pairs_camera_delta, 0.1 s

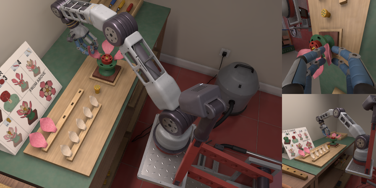R -256 -226 1416, 44 70 57, -84 10 53, 15, tips 18 -17 146, 18 14 147, -18 15 146, -18 -17 146. Base. Camera 1147, 9 -62 -78

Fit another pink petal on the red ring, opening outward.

position x=-2 y=-4 z=-2 grip=+2 thumb thumb_x=+0 thumb_y=+0 thumb_z=+0 index index_x=+0 index_y=+2 index_z=+0 middle middle_x=+0 middle_y=+2 middle_z=+0 ring ring_x=+0 ring_y=+1 ring_z=+0 | base forward=+0 left=+0 turn_left=+0.0
